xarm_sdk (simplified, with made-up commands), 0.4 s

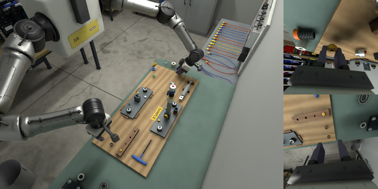R 423 -332 185, -1 0 -100, -1 -100 0, 40. L 518 352 54, -48 -13 -87, 27 -96 0, 25. Base. Camera 754 -534 865, -33 54 -77, 86 51 -1
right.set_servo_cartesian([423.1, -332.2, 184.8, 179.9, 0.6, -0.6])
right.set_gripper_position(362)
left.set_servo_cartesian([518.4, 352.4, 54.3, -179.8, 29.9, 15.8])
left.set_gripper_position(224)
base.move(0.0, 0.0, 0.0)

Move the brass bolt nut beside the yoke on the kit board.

right.set_servo_cartesian([423.4, -332.1, 185.0, 179.9, 0.6, -0.6])
left.set_servo_cartesian([502.6, 294.1, 117.2, -179.6, 29.1, 22.1])
left.set_gripper_position(127)
base.move(-0.1, -0.1, 0.0)
